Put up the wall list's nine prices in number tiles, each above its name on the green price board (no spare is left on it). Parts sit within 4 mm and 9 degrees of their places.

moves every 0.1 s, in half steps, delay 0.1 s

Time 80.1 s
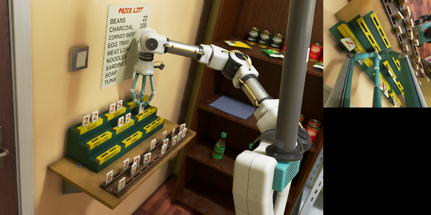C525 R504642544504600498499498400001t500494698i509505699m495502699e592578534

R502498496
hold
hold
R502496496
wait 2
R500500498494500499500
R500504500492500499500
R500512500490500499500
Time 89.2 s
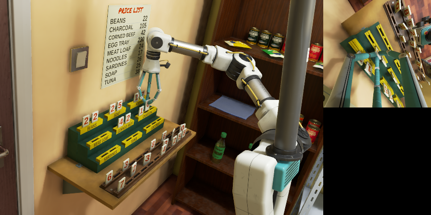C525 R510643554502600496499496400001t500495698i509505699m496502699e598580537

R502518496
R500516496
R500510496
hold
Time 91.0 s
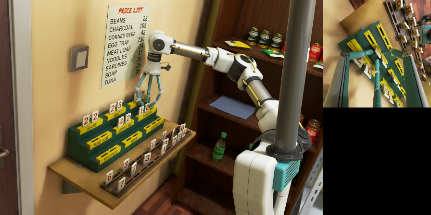C525 R510644554500600495499495400029t500479699i518511699m482511699e600581538

R568458464502500500500e570484510
R595500451
R608538445502500500500
R612568443502500500500
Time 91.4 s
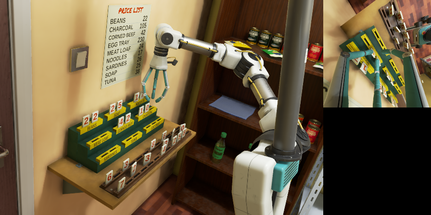C525 R520637550500600497499497400029t500479699i518511699m482511699e613578540

R612580443502500500500e619540520
R612580441504500500500e614538513
R610576441e611540505
R598572446e597542505
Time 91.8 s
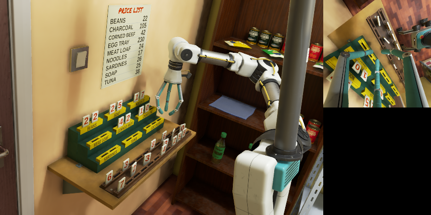C525 R534648543500600498499498400029t500479699i518511699m482511699e627583542

R583564454e583538503
R560552465
R538540478502500498500
R519526488
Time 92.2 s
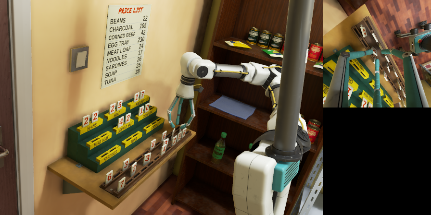C525 R548658536500600499499499400029t500479699i518511699m482511699e640588542

hold
R502504496500500500500
hold
hold
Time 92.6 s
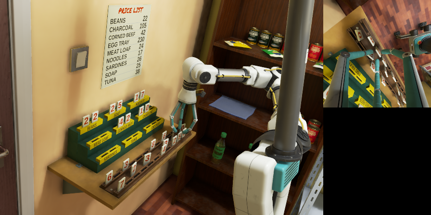C525 R551662535500600500499500400029t500479699i518511699m482511699e642590543

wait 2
R500510496t500502500i498498500m502499500
R498522496t500504500i496497500m504498500
R498528496m504498500
R500522496t500504500i496498500m504498500
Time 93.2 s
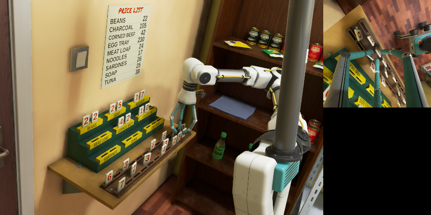C525 R550663535500600500499500400025t500481699i516509699m484510699e642590543

R500512496t500504500i496498500m504498500
R500506496t500504500i496498500m504497500
R500504496t500504500i496498500m504497500
R500504498t500504500i496498500m504497500
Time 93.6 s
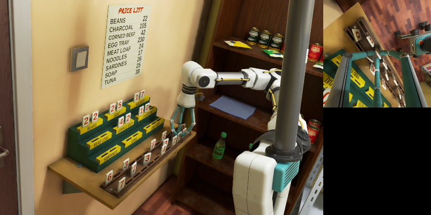C525 R550666535500600500499500400012t500487699i511506699m489506699e642592543

Rt500504500i496498500m504498500
Rt500504500i501500500m504498500
R500494498t500504500i501500500m505498500
R500482498t500505500m505497500
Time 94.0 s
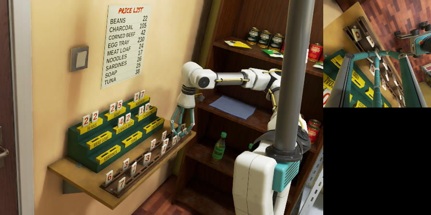C525 R550667535500600500499500400007t500491699i510506700m492504700e642592543

R500460498t500505500m500500499
R496436500t500501500i497498499m503498499
R485414510t500505497i490495496m509495496e483464494
R469400524500500498500t500510495i484491493m516491493
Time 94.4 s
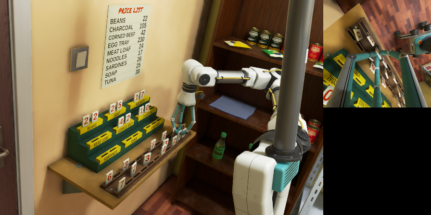C525 R550663535500600500499500400005t500494700i511506700m494504700e642591543

R443404545t500513494i482489492m518490491
R421418566498500496500
R403438580e393470498
R393450589498500496500e380474494
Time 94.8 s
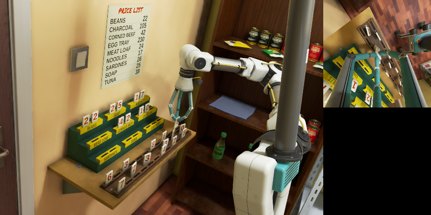C525 R544649541501600499499499400001t500495698i509505699m496502699e634584542

R392458589e374478490
R393462589500500498500
R405470581502500498500
R417478570502500498500
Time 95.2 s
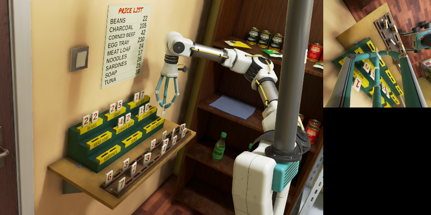C525 R527642554503600497499497400001t500495698i509505699m496502699e616580541

R441494549
R465506528
R483512512
hold
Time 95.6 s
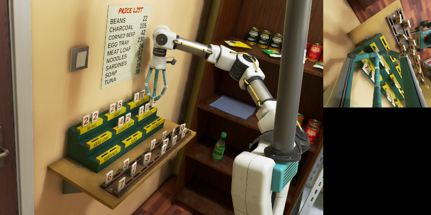C525 R517641563505600497499497400001t500495698i509505699m496502699e601580538

hold
hold
hold
R500500500496500502500
R500504500494500503500e494506501
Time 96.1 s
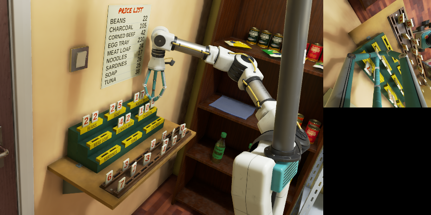C525 R516642564504600498499498400001t500495698i509505699m496502699e600581538

R500510502e494506501
R500516500496498502500
R500518496
R500518496
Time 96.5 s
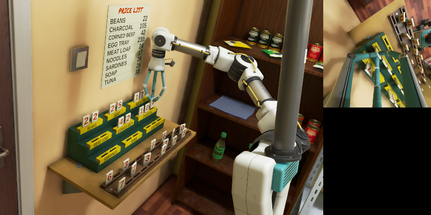C525 R516643565503600495499495400001t500495698i509505699m496502699e600581538

R500512496500500500500
hold
hold
hold
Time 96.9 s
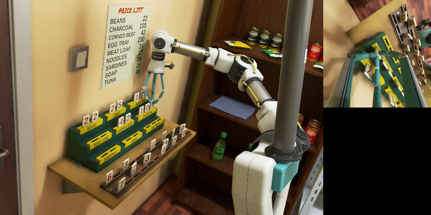C525 R515646565503600495500495400001t500495698i509505699m496502699e601582539

hold
Rt500509496i485491493m515492493
R502498498t500499499i494497497m503498497
R502500498t500489501i504503500m491505500
Rt500486502i508505501m487508501
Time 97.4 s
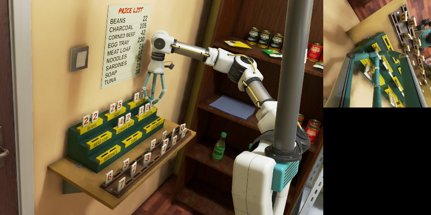C525 R515646565503600495500495400003t500493698i510505699m495502698e601582539

Rt500486502i509505501m486509502
R500494496t500494501i505503501m493504501
R500484496t500499500m499501500
R499470494
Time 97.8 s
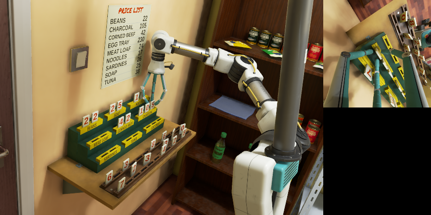C525 R516646565503600495500495400030t500479700i518511700m481510700e601583539

R498448486
R499430470
R494436434500498500500
R490456396500496500500e509472493
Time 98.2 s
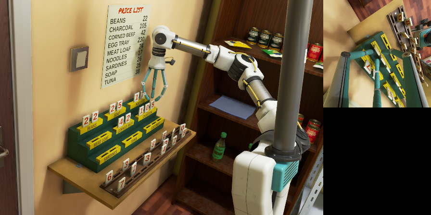C525 R515638561503600495500495400029t500479700i518511700m482510700e601579538

R487484367502494500500e509476495
R485506353502494500500e507482495
R484518347502494502500e504490498
R484524343500494502500e496494496
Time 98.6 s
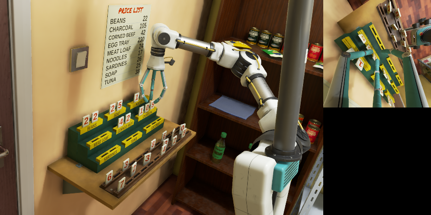C525 R513637541503600496503496400029t500479700i518511700m482510700e602576537

R484526343500494502500e487492493
R484526341500494502500e479492490
R484528343502494502500e468492488
R484528343502494502500e458490483
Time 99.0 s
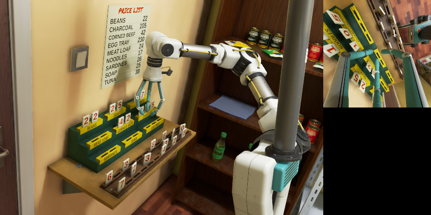C525 R511641521502600497506497400029t500479700i518511700m482510700e601574536

R484528343500492502500e453488479
R484526343500494500500
R484526343500492502500
R484528343
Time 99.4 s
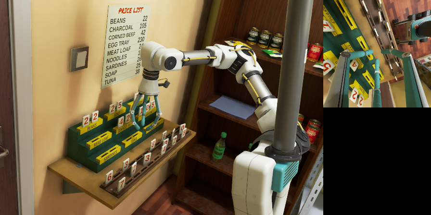C525 R508645498501600498509498400029t500479700i518511700m482510700e594572532

R484534347502494502500e425492460
R485540353500494502500e423494457
R488552377500494502500e431502464
R491564408e445516478
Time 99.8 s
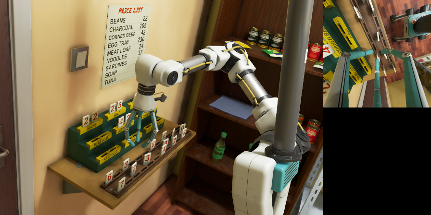C525 R506651475501600500512500401029t500479700i518511700m482510700e583570526

R496564444500496500500e460522488
R499552470
R500534486
hold
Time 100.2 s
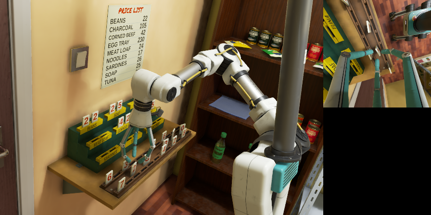C525 R505660466501600500514500401029t500479700i518511700m482510700e576571522

hold
hold
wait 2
R498512500t500504500i497498500m503499500
R498526500500502500500t500506500i495497500m505497500
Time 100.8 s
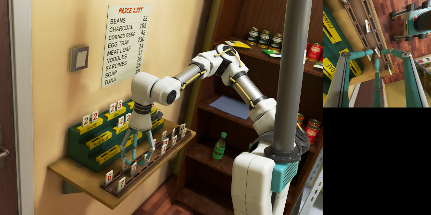C525 R505661466500600500515500401029t500479700i518511700m482510700e575573523

R498532500t500506500i495497500
R498526500t500506500i495497500m504497500
R498516498t500506500i495497500m505497500
R500510498t500506500i495497500
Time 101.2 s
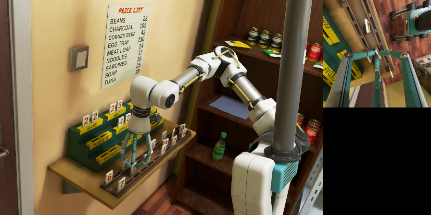C525 R505666466500600500514500401015t500487700i512507700m487507700e574575523

Rt500506500i495497500m505498500
Rt500501500i499499500m505497500
R500494498t500500499i499499499m505497500
R500482498m506497499
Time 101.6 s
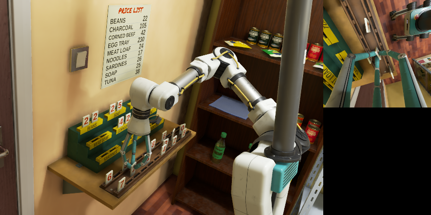C525 R505667466500600500514500401006t500491700i510506701m493504700e574575523

R498458498t500508498i491495497m506497497
R492432499t500513496i484492494m512493494e509472495
R470412503500504500500t500516494i479489491m517491491e500464480
R441406513500508498500i480488491
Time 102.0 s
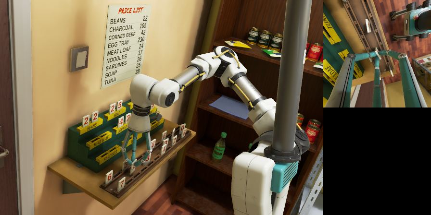C525 R504662466500600500514499401002t500494699i509505700m494503700e575574523

R406424521497514494500t500513495
R381450530497518494500
R375476531497520494500e419524445
R384494527498518496500e425524446
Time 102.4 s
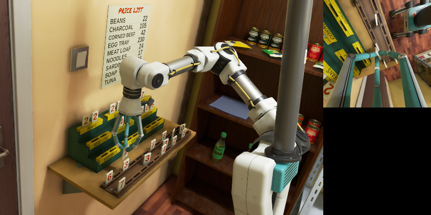C525 R493650469502600498508498400001t500495699i509505700m495503699e570571517

R416508520e443522458
R447518510500508498500e463522474
Re479518488
R490510501
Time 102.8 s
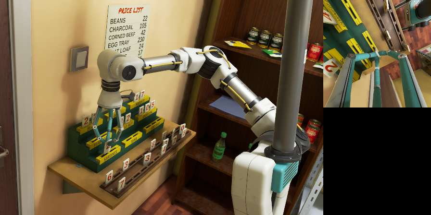C525 R478651473505600497500497400001t500495699i509505700m495503699e560574510

R498502498502500502500
hold
hold
hold
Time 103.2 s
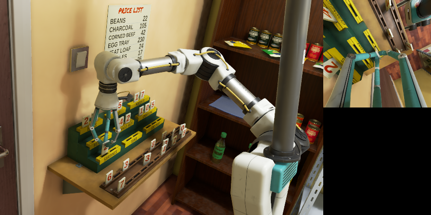C525 R477652473505600497500497400001t500495699i509505700m495503699e559575510

R498502500496496498500
R496506504493492495500
R496512504
R498518500
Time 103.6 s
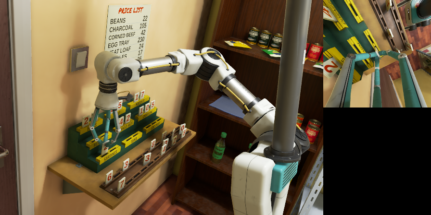C525 R477652474505600496501496400001t500495699i509505700m495503699e559575510

R500520498
R502518498
R502512498
R500506498500500500500
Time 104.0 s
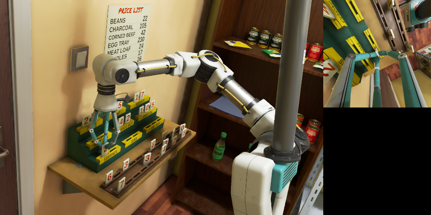C525 R477655474507600495503494400001t500495699i509505700m495502699e558578510

Ri480487491m516492493
hold
hold
Rt500509497i485490494m513494495
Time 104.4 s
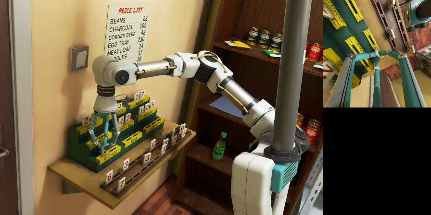C525 R477656474507600494503494400001t500495699i509505700m495503699e558579510

R502500498t500503499i495497498m504498498
R502502498t500499500i501500500m499500500
Rt500499500i501501500m499501500
Rt500498500i501501500m499501500
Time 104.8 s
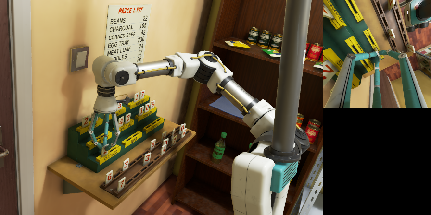C525 R477657474507600494503494400004t500493699i511506700m494503699e558579511

R500496496t500498500i501501500m498501500
R500488496t500494500i504502500m494504500
R500476496t500489500i508504499m490506500
R503454492t500490500i506503499e499484490
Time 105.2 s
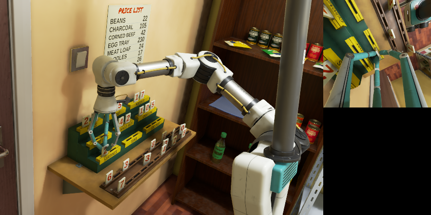C525 R476656474507600494503494400018t500486699i515509700m487507699e558578510

R506442481t500494500i503501499m495503500e500472484
R517456452502500502500e504466483
R529484420505500506500
R537522399507502507500t500499500
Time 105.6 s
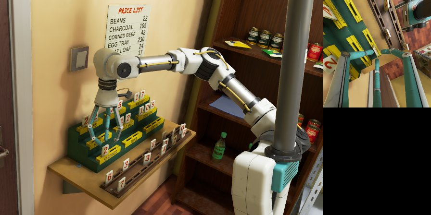C525 R478649469506600495503495400028t500480699i518510699m483510699e559573508

R540544393507502509500
R537554399505502507500
R530556414505502507500e488500487
R521548439
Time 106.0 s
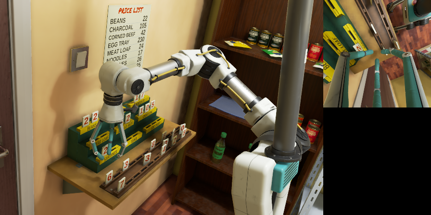C525 R483655456502600499502499400028t500479699i518510699m483510699e558572507

R514538462
R508522481
R505512491
hold
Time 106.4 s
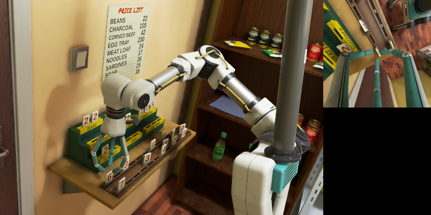C525 R485661450500600500502500400028t500479699i518510699m483510699e557572505

hold
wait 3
R498512498500502500500t500504500i496498500m504498500
R498524498500504500500
R498530498t500504500i496498500m504498500
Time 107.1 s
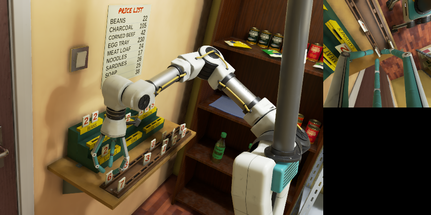C525 R485662450500600500502500400026t500480699i517510699m483509699e557573506

R498524498t500504500i496498500m504498500
R500514498t500504500i496498500m504498500
R502508498t500504500i496498500m504498500
Rt500504500i496498500m504497500
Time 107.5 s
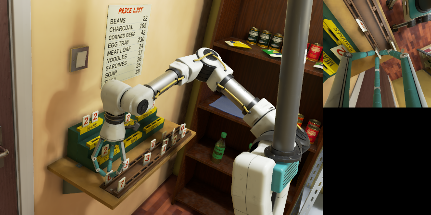C525 R485666450500600499500499400013t500487699i511506699m490506699e556575506

R502504498t500504500i496498500m504497500
R500504498t500504500i501500500m505497500
R500502498t500499500m505498500
R500496498m506497500
